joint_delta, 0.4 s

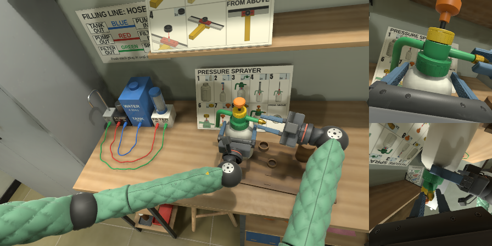R joints 20 24 8 75 110 -91 -114, 807 -398 239, 21 98 0, -82 17 -55, 27. L joints 31 -9 -64 70 -66 -62 -91, 821 -315 183, 100 -1 1, -1 -100 0, 104. Torso joints 940. Base. Camera 276 -404 842, 59 35 -73, 31 -93 -19

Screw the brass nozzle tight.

R500487519503482490317500 L499500501500504500497486 B500500500
